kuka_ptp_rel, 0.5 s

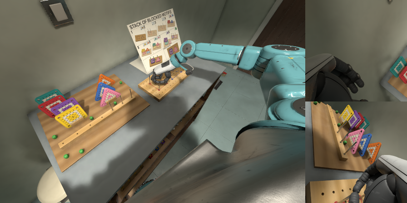R joints 71 69 -74 90 112 -46 -52, 526 -330 76, 6 8 -99, 55 83 11, 0, tips 18 37 106, 19 53 107, 7 43 67. L joints 88 40 -29 98 55 -115 30, 548 301 382, 0 0 -100, -100 0 0, 23, tips 15 -28 124, 24 -65 125, 6 -65 125. Torso joints 258. Base. Head -33 52. Camera 151 -41 525, 51 -34 -79, -55 -83 0

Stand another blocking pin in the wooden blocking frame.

R: PTP_REL {A1 -0.29, A2 -0.13, A3 0.00, A4 -0.20, A5 0.06, A6 0.21, A7 -0.29}
R: SET_thumb({thumb_x 0.3, thumb_y -4.3, thumb_z 1.2})
R: SET_index({index_x -0.4, index_y 3.3, index_z 0.7})
L: GRIP(22.8)
